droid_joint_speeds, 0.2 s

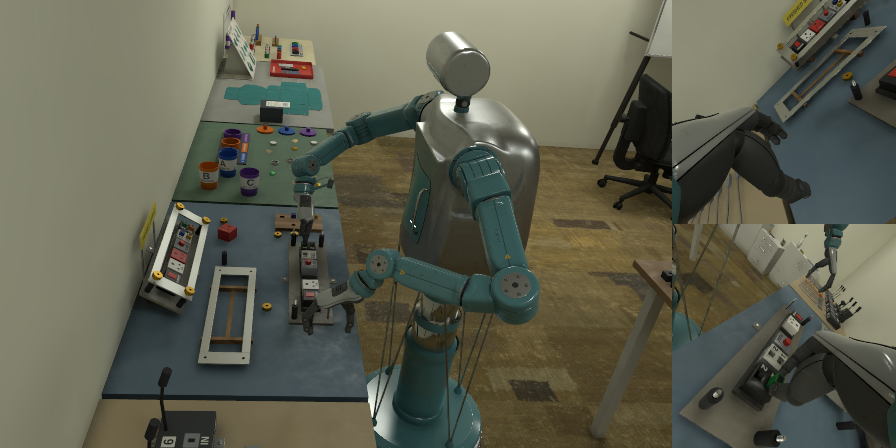R joints 56 45 -75 97 90 -50 -51, 421 -133 68, 2 3 -100, 3 100 3, 3, tips 15 34 124, 16 60 125, 7 44 63. L joints -16 67 0 129 35 -58 43, 381 359 122, 0 0 -100, -100 1 0, 73, tips 15 -3 124, 21 -91 126, 4 -91 125. Torso joints 348. Base. Camera 528 1459 1023, -11 -87 -49, -99 7 9

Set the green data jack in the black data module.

[-0.03, -0.03, -0.01, -0.05, 0.00, 0.02, -0.04, 1.00, 0.000, 0.000, 0.000, 0.000, 0.000, 0.000, 0.000, 0.000, 0.000, 0.00, 0.00, 0.00, 0.00, 0.00, 0.00, 0.00, 0.24, 0.000, 0.000, 0.000, 0.000, 0.000, 0.000, 0.000, 0.000, 0.000, 0.000, 0.000, 0.000, 0.00]
